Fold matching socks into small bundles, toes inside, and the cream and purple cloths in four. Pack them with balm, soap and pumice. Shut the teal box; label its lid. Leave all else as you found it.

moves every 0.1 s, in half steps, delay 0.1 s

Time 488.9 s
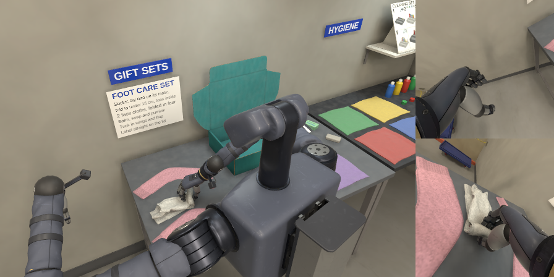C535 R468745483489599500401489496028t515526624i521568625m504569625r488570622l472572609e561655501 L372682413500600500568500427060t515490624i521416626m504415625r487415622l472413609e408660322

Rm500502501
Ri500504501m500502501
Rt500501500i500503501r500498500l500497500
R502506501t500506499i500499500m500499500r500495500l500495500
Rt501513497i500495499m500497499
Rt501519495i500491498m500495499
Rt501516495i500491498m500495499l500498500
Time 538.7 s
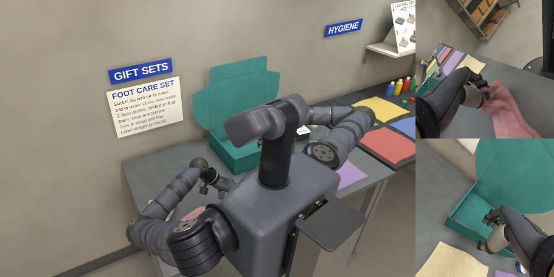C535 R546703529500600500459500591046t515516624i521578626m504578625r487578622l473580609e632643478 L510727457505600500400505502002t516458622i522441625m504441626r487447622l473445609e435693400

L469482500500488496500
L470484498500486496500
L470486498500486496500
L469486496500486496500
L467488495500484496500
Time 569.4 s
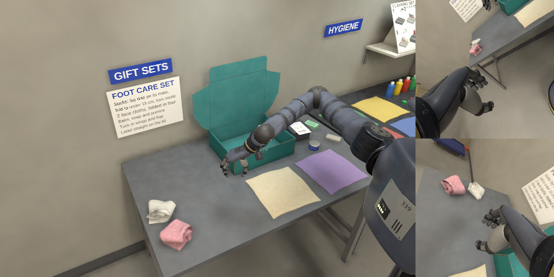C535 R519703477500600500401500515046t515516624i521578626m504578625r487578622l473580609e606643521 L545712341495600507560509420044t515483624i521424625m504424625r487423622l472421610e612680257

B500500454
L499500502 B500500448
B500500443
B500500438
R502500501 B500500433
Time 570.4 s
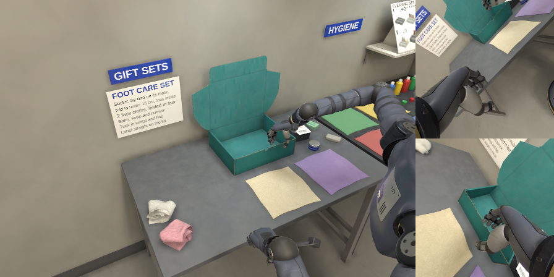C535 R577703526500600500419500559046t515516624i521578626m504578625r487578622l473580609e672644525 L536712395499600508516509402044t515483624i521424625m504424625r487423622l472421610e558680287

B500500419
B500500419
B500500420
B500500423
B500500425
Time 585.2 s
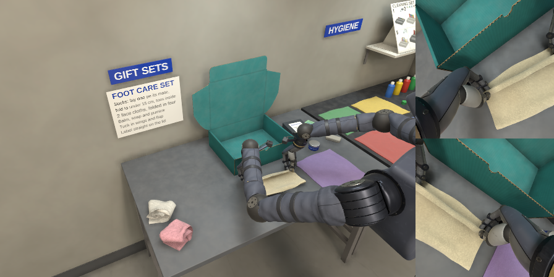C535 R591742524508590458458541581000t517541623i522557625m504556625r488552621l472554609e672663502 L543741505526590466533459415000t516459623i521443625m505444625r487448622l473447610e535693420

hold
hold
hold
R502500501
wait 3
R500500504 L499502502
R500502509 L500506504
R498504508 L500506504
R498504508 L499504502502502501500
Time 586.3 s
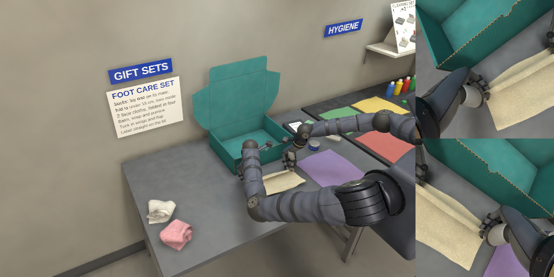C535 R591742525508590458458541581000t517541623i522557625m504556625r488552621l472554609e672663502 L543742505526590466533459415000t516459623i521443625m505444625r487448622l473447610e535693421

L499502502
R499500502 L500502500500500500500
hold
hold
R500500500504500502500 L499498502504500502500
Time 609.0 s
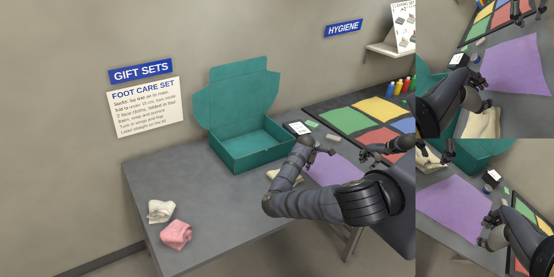C535 R677729513493600503452494587030t515525624i521569625m504569625r488570621l472571609e762648468 L610727512503600501451502413030t514476624i521431625m504431625r487430622l472428609e550699429

L529500476501472498500
L528500476501474498500
L528498474501476498500
L528498476500476500500
L524500478500480500500
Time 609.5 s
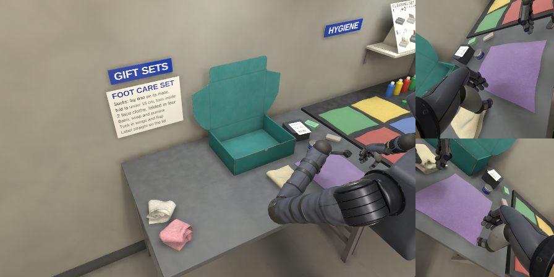C535 R677729513493600503452494587030t515525624i521569625m504569625r488570621l472571609e762648468 L618727505504600502475503403030t514476624i521431625m504431626r487430622l472428609e556705426

L520500481500484500500
L514500485500488500500
L512500490500492500500
L505500494500496500500
L501500498500498500500
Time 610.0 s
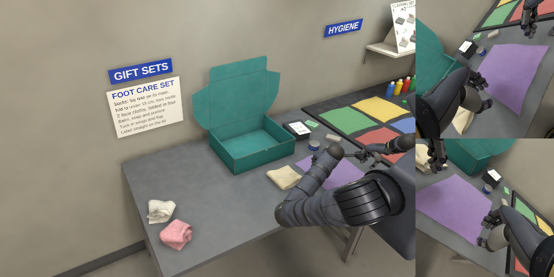C535 R677729513493600503452494587030t515525624i521569625m504569625r488570621l472571609e762648468 L623727501504600503489503401030t514476624i521431625m504431626r487430622l472428609e561708425

hold
hold
R500502500 L505502494500496500500
R500504500 L511504487500488500500
R501508498500498500500 L517510479501480498500
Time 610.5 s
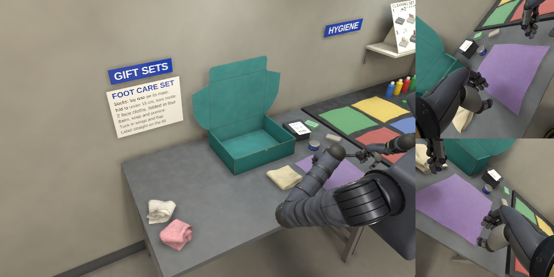C535 R677729513493600503452494587030t515525624i521569625m504569625r488570621l472571609e762648468 L623727500504600503492503400030t514476624i521431625m504431626r487430622l472428609e562709425

R501510498500496500500 L523514476503474499500
R501514498500496500500 L522516473502472501500
R501516498500496500500 L521518475502470501500
R501518498 L517520479503468499500e535516488
R501520498500498500500 L515522483501470498500e532512489
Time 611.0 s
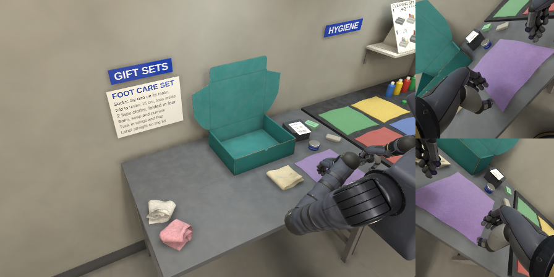C535 R677732513493600502449494586030t515525624i521569625m504569625r488570621l472571609e762649469 L628730494504600505513505401030t514476624i521431625m504431626r487430622l472428609e571714421

R499522497500496500500 L511524487500474500500e529512490
R499522497 L509526491502480501500
R500520500 L505524494502488501500
R500518500e500518496 L503522495
R500520500e503532488 L501522498
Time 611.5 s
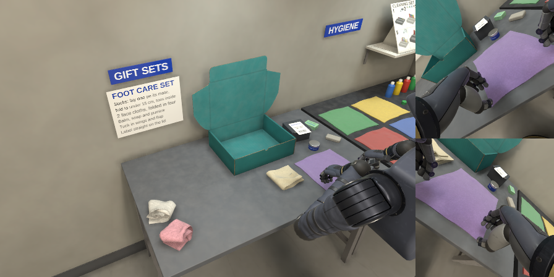C535 R677738513493600502447494585030t515525624i521569625m504569625r488570621l472571609e760650471 L632737491503600508537506407030t514476624i521431625m504431626r487430622l472428609e578717418

R503522499500500500500e505534485 L501524498
R500520500e505532485 L501524498
R500518500e502530487 L501522498
R500516500e501526489 L499520497
R501512498e499518493 L498514499
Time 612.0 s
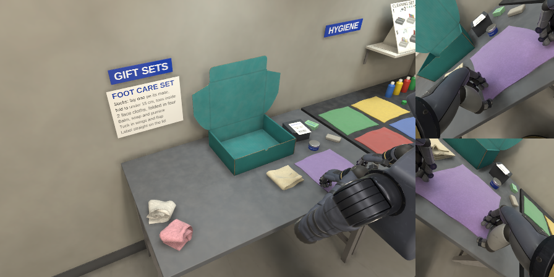C535 R677744513493600502447494585030t515525624i521569625m504569625r488570621l472571609e761659467 L632744490502600508537506407030t514476624i521431625m504431626r487430622l472428609e578718415

Re500508496
hold
L500500500
hold
hold
Rm501500500
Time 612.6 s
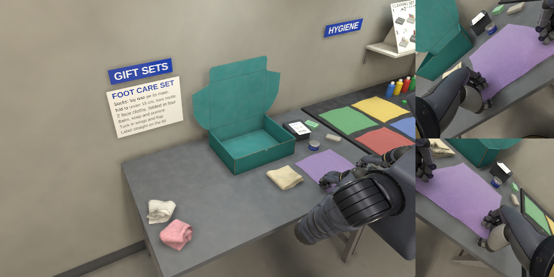C535 R677745513493600502447494585030t515525624i521569625m504569625r488570621l472571609e761661466 L632745490502600508537506407030t514476624i521431625m504431625r487430622l472428609e577719415

R498500499
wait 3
R498502499 L500502500
R498504499m499500500 L500504500
L500504500
R500504500 L500504500m500499500
L500506500t501500500
R500506500m500501501
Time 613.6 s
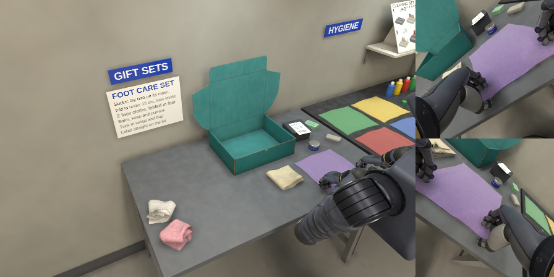C535 R677746512492600503447494585030t515525624i521569625m504569625r488570621l472571609e761662466 L632746490502600508537507407030t514476624i521431625m504431625r487430622l472428609e577719415

Rt500503500i500498500m500500501r500494500l501495500 L500506500498500499500t501498500r500505500l501506500
Rt501511498i500495499m500498500 Lt501490498i500504499m500502499
Rt502518496i500491498m500496499l500495500 L499508502t502483496i500508498m500505499
Rt502518495i500490498m500494499r500497500l500497500 Lt502482495i500509498
R503506499t501513496i499492498m500495499r500497500l500497500 Lt501487496i500507498m500505499r500502500l500501500
R503506499i499494499m500496500r500497500l500497500 Li500506499m500504500r500503500l500502500
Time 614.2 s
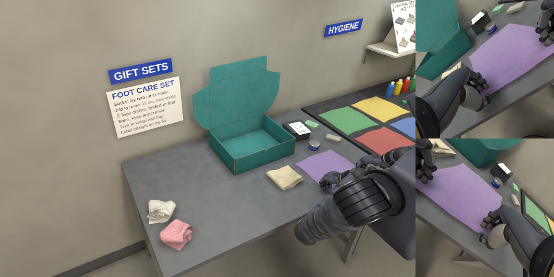C535 R677746513492600503447494585009t516540621i521562624m504566624r488564621l472566609e761662466 L632746490503600508537506407010t516461621i521437624m504434624r487435622l473434609e577719415

Rt500502500i500496499r500497500l500497500 L501506498l500503500
Rt500498501i500498500 Lm500502501r500503500
Rt500497501i500499500r500498500l500498500 Lt500500501i500502500l500503500
R503508499t499496502m500499501r500498500l500498500 L501508498t499503502i500501501m500500501r500502500
Rr500499500 Lt500498500i500504500m500501501r500502500l500502500
Rt499495502i500501501m500500501r500501500l500501500 Lt500498500r500502500l500502500
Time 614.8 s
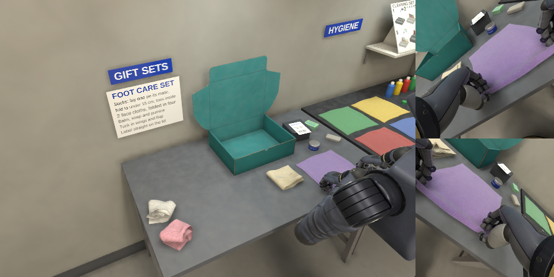C535 R677746513492600503447493585009t516537623i521560624m504562624r488559621l472561609e761662466 L632746490503600508537507407005t516459621i521440624m504439623r487440622l473438609e577719415

Rt499498501i500502501m500501501r499500500l500500499 L501508498t501492497i499506498m500503500r500502500
Rt500506498i500498499m500499500r500499500l500499500 Lt501491497i499506498m500503500r500502500l500502500
Rt501514495i500494498m500497499 Lt500493498
Rt501513496 Lt500495499i500505499
R503506499t501513495i500494498m500497499 Lt501492497i500507498m500502500r500501500l500501500
Ri500493498 Lt501491497i500508498m500503500l500501500
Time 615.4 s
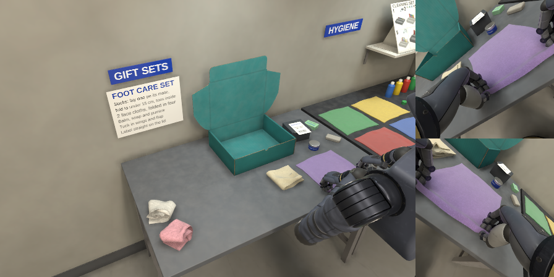C535 R677746513492600503447493585004t515541622i521559624m504561624r488558621l472560609e761662466 L632746490503600508537507407001t516457621i521441624m504442624r487443622l473441609e577719415

R503508499m501497500 Lt501490496r500502500
Rt502511496 L501506498l500501500
Lt501489496i500509497m500503499l500502500
Rr500499500l500499500 L500508500r500501500
Ri499492498
Rt501512495m500497499 Lr500501500
hold
Rr500499500
hold
Rl500499500
hold
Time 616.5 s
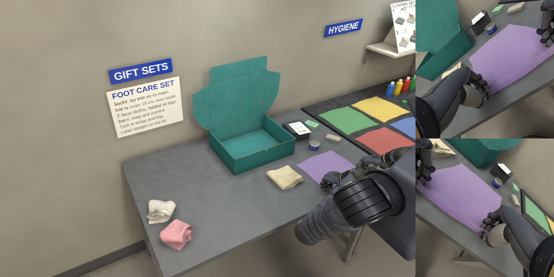C535 R677746512492600503447493585002t515542622i521559624m505559624r488556621l472558609e761662466 L632746490503600508537506407000t517457622i521442624m504443624r487446622l473444609e578719415

hold
R504504502e502510492 L499504497
R504500502 L498500499498500499500
R504494502496500500500 L500496500497500496500m500503499
R501488503496500500500i500491497 L499490502
R500484504495500502500 L496484503497500496500i499510497
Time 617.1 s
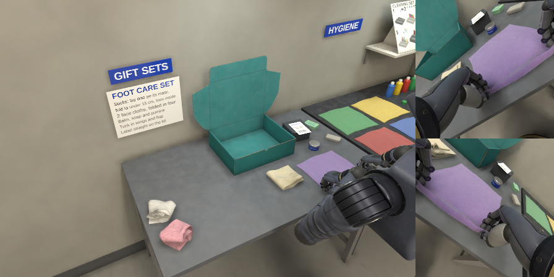C535 R677745513492600501447495585002t515542622i521559624m505559624r488556621l472558609e762663465 L632745490504600507537505407000t517457622i522441625m504444624r487446622l473444609e577719415

R500480504495500502500t502513495 L496478503498500495500l500501500
R499476506495500502500 L496476503498500495500t500489495
R499476506495500502500 L496476505498500495500m500503499r500501500
R498474508493500501500 L495476506498500495500
R496472509493502501500m500497499 L494474508496500494500
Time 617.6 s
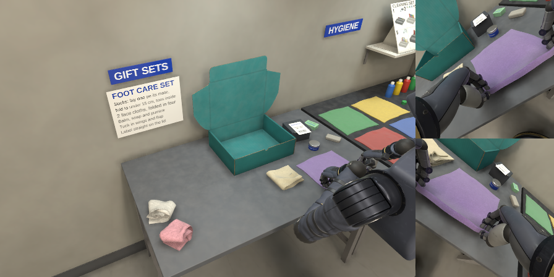C535 R677739514490599495447499585002t516542622i522559624m505559624r488556621l472558609e762659466 L631739491509599505537501407000t517457622i521442625m504444624r487446622l472445609e577718416

R494472513494502499500 L492472512494498495500t501488495
R493472514493500496500 L493472514493500496500
R491472518493500496500 L492472516495500497500i499510497e498486528
R489474522493500496500 L490472520495500497500e488478534
R489474523495500496500 L488474521493500496500e483472539
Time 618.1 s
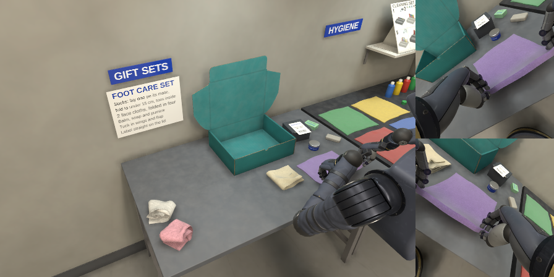C535 R675731518492599489448506585002t516542622i522559624m504558624r488556621l472558609e761659468 L629731495513599500538495408000t517457622i521442625m504445624r487447622l472445609e577716421

R489476523495500496500 L487478522493498496500t501487495m501503499l500501500e489476532
R489482523493500496500 L487482522494498499500r500501500e496482527
R489484523493500496500 L489482522495500497500e491478527
R488486525495500496500 L489484523495500497500i499510496e481472529
R488488525495502496500 L486488524495500497500e487476527
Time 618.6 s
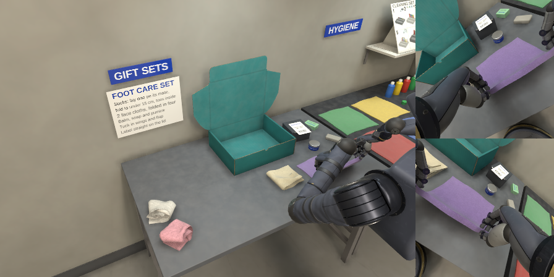C535 R672726524496598483448512585002t516542622i522559624m504558624r488556621l472558609e757662472 L626726501516599494538488408000t517457622i521442625m504444624r487448622l472446609e574709430

R487490527495502496500 L486490524493500496500e494482522
R487488527495500497500 L488490525495500497500e491476522
R487490527495500497500 L487490527495500497500e483470525
R487494527495500496500 L485492526495498497500e487474522
R486494529495500496500 L483494525495498497500
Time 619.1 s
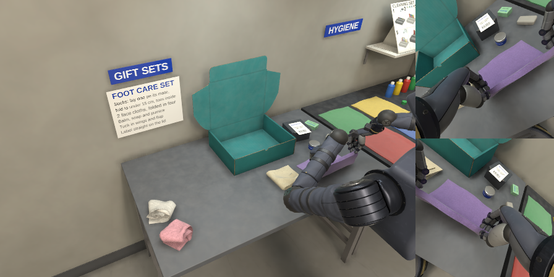C535 R668723531499598478449518584002t516541622i522559624m504558624r488556621l472558609e751666479 L623723508518598488538482409000t517457622i521442625m504444624r487448622l472446609e571702437

R487496527495502497500 L486496524495500497500e491478518
R487500527495502497500 L488502525495500497500e486472520
R487504527495500496500 L485504526495500497500e489478517
R487510527495500496500 L485508526495500497500e498486513
R487512527495500497500 L486512524495498497500e504488511
